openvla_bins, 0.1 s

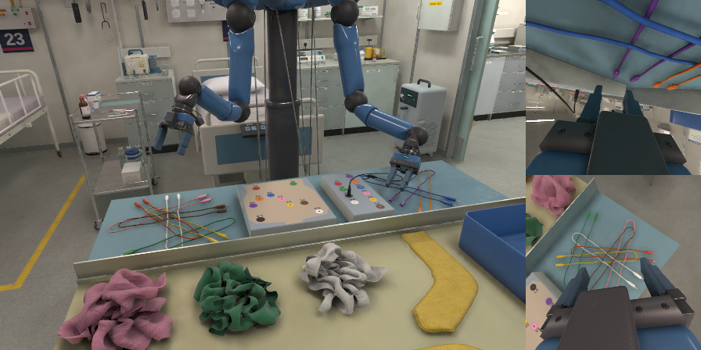R -311 -88 1173, -28 95 -13, -86 -19 47, 94. L 469 36 1246, -49 81 -32, 78 24 -57, 40. Base. Camera 630, -3 -91 -42

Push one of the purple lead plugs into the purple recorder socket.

128 128 128 128 128 128 255 126 133 128 128 128 128 79 128 128 128
